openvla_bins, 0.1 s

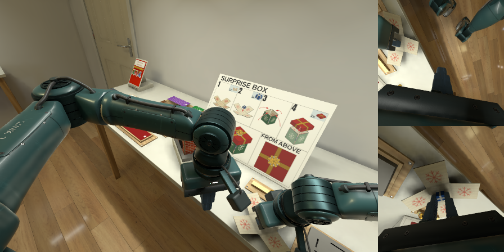R 201 250 467, -6 59 80, -99 10 -14, 17. L 41 179 404, -1 82 57, -98 11 -16, 0. Base. Camera 508, 0 -82 -57

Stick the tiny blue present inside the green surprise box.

126 131 129 128 128 128 32 128 128 128 128 128 128 0 128 128 128
